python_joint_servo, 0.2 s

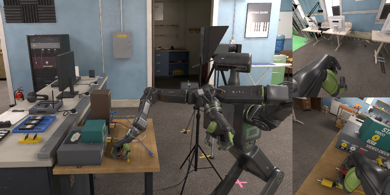R joints 94 43 -110 93 -130 59 -74, 610 -221 837, 16 23 -96, 84 -55 0, 2, tips 18 34 106, 18 58 108, 6 45 64, -10 42 56, -22 41 51. L joints 139 43 -122 106 82 -109 161, 493 331 1106, 51 12 -85, 24 -97 1, 12, tips 17 -27 106, 18 -66 108, 6 -43 74, -10 -40 66, -21 -39 59. Torso joints 343. Base. Camera 1103 895 1516, -49 -83 -26, -86 51 -1
right.servo_j([1.632, 0.747, -1.919, 1.624, -2.272, 1.026, -1.286])
right.gripper.move(0.002)
right.move_thumb(0.018, 0.034, 0.106)
right.move_index(0.018, 0.058, 0.108)
right.move_middle(0.006, 0.045, 0.064)
right.move_ring(-0.010, 0.042, 0.056)
right.move_little(-0.022, 0.041, 0.051)
left.servo_j([2.419, 0.747, -2.134, 1.848, 1.434, -1.896, 2.813])
left.gripper.move(0.012)
left.move_thumb(0.017, -0.027, 0.106)
left.move_index(0.018, -0.066, 0.108)
left.move_middle(0.006, -0.043, 0.074)
left.move_ring(-0.010, -0.040, 0.066)
left.move_little(-0.021, -0.039, 0.059)
torso.move(0.343)
base.move(0.000, 0.000, 0.000)

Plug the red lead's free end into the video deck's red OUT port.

right.servo_j([1.632, 0.747, -1.919, 1.623, -2.271, 1.026, -1.287])
right.gripper.move(0.000)
right.move_thumb(0.018, 0.035, 0.106)
right.move_index(0.019, 0.057, 0.108)
right.move_ring(-0.009, 0.042, 0.056)
right.move_little(-0.021, 0.041, 0.052)
left.move_ring(-0.010, -0.040, 0.065)
